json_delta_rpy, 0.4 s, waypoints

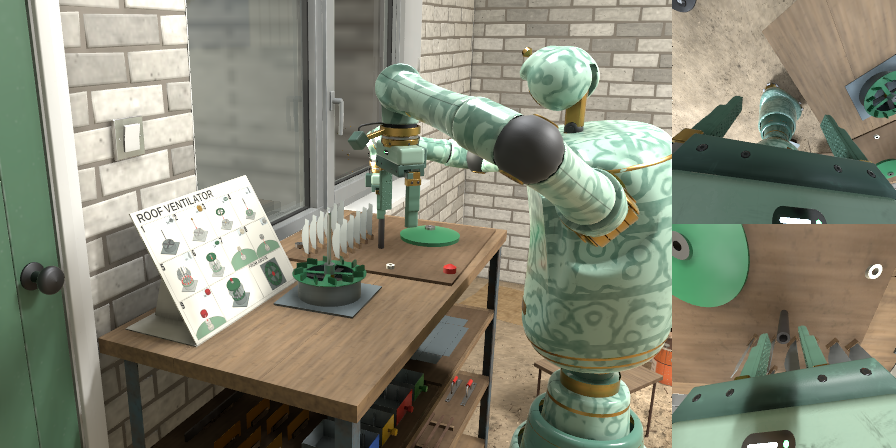R 509 -450 117, -1 -1 -100, 0 100 -1, 40. L 422 260 314, 0 0 -100, 43 -90 0, 110. Base. Camera 358 1395 621, 15 -95 -28, -99 -15 0

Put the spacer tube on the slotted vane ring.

{"right": {"position": {"x": 0.0, "y": 0.0, "z": -20.0}, "rotation": {"roll": 0.0, "pitch": -0.9, "yaw": 0.3}}, "left": {"position": {"x": -0.5, "y": 0.2, "z": 0.4}, "rotation": {"roll": -0.3, "pitch": -0.1, "yaw": -0.6}}}
